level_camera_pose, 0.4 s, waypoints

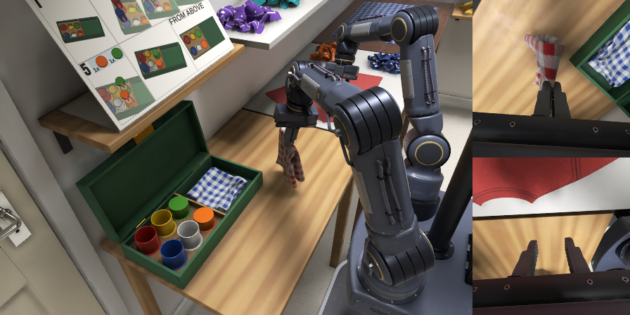R 308 683 1133, -21 90 -38, 88 0 -48, 38. L 103 633 822, -17 98 8, -98 -16 -10, 3. Base. Camera 802, -5 64 77, 100 8 0
R577671533479590462588500452038 L526658456483598508402484490003 B500500500

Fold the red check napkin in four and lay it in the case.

L516658445475596511405474515000
